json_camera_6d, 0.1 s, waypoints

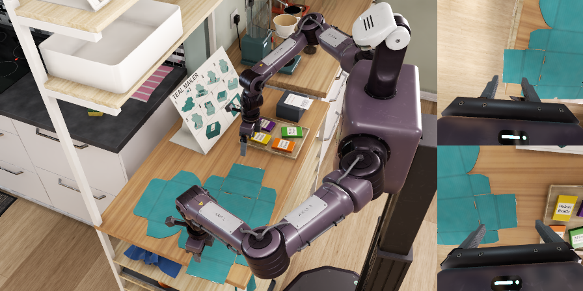R 114 -9 1759, -3 75 66, 33 -62 71, 110. L -55 332 1421, 2 65 76, 33 -72 61, 50. Base. Camera 1374, -5 -71 -70
{"right": {"position": [0.114, -0.009, 1.759], "rotation": [-0.943, -0.239, 0.234, 0.333, -0.617, 0.713], "gripper": 0.110}, "left": {"position": [-0.055, 0.332, 1.421], "rotation": [-0.944, -0.233, 0.232, 0.328, -0.721, 0.610], "gripper": 0.050}, "base": [0.000, 0.000, 0.000]}

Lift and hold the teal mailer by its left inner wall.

{"right": {"position": [0.115, 0.016, 1.783], "rotation": [-0.944, -0.240, 0.227, 0.328, -0.613, 0.719], "gripper": 0.110}, "left": {"position": [-0.054, 0.356, 1.446], "rotation": [-0.945, -0.232, 0.231, 0.327, -0.721, 0.611], "gripper": 0.050}, "base": [0.000, 0.000, 0.000]}
